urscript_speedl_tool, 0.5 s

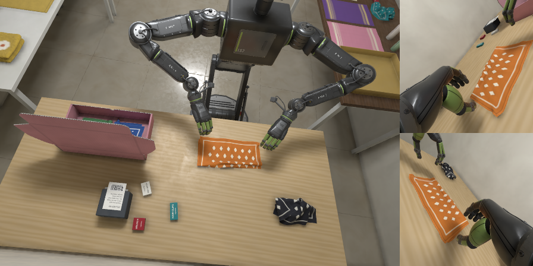R 119 967 485, 10 94 -33, 46 -34 -82, 50, tips 15 14 124, 21 80 125, 4 79 125, -13 79 122, -27 82 110. L 422 967 423, -17 94 -29, 60 33 73, 50, tips 15 -14 125, 21 -79 125, 4 -80 125, -12 -80 122, -28 -82 109. Base. Camera 1082, 9 90 42, 100 -10 0

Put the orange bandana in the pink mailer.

speedl(in_tool([0.056, 0.056, 0.015, 0.14, 0.14, -0.59]), a=5) # right
rq_move(121) # right
set_thumb([0.000, 0.000, 0.000]) # right
set_index([0.000, 0.000, 0.000]) # right
set_middle([0.000, 0.000, 0.000]) # right
set_ring([0.000, 0.000, 0.000]) # right
set_little([0.000, 0.000, 0.000]) # right
speedl(in_tool([0.023, -0.093, 0.032, -0.15, 0.14, 0.58]), a=5) # left
rq_move(121) # left
set_thumb([0.000, 0.000, 0.000]) # left
set_index([0.000, 0.000, 0.000]) # left
set_middle([0.000, 0.000, 0.000]) # left
set_ring([0.000, 0.000, 0.000]) # left
set_little([0.000, 0.000, 0.000]) # left
set_base([0.000, 0.000, 0.000])
